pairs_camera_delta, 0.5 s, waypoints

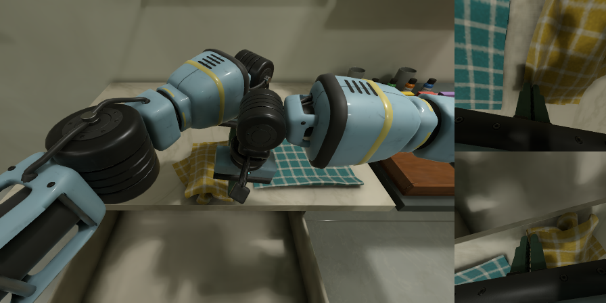R 16 89 443, -16 65 74, -99 -11 -12, 4. L 17 -22 554, -17 71 69, -99 -12 -12, 2. Base. Head 0 45. Camera 1203, 0 -71 -71

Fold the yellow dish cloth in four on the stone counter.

R: position x=+2 y=+1 z=+0 rotation rx=+0.1 ry=+0.0 rz=+0.2 grip=-1 | L: position x=+1 y=+1 z=+1 rotation rx=+0.1 ry=-0.1 rz=+0.1 grip=+1 | base forward=+0 left=+0 turn_left=+0.0
